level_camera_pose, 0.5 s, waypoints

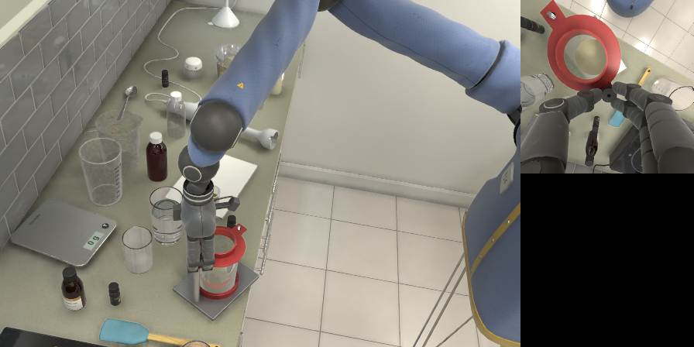R -57 947 796, 0 100 -1, 23 -1 -97, 14, tips 0 -19 175, 15 17 177, -15 17 177. Base. Camera 2022, 6 66 75, 100 -8 0
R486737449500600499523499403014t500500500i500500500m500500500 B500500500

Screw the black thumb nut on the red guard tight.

R486737449500600499521499402001t500527486i500479491m500478491
